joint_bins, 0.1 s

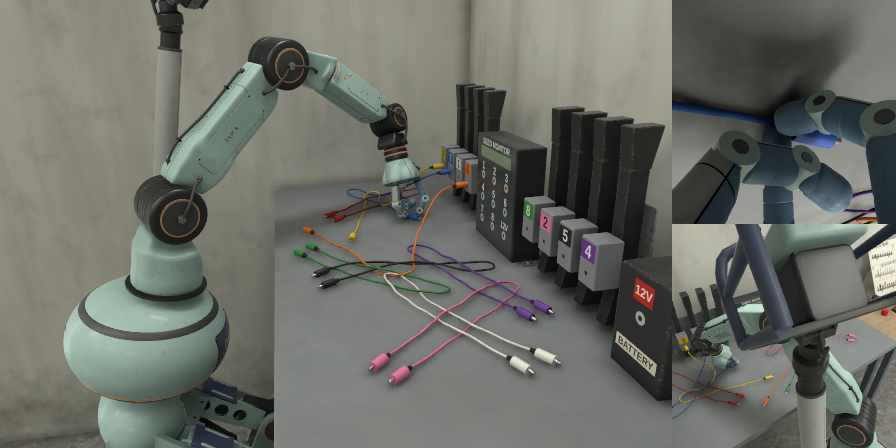R joints -29 29 85 -30 62 113, 506 180 3, 13 -32 -94, 33 -88 35, 14, tips 0 28 102, 8 -1 134, -8 0 134. Torso joints 140. Base. Camera 197 -1059 447, 9 94 -33, 99 -12 -6

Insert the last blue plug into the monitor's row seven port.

128 128 128 128 128 128 25 128 128 128 128 128 128 128 128 128 128 128 128 128
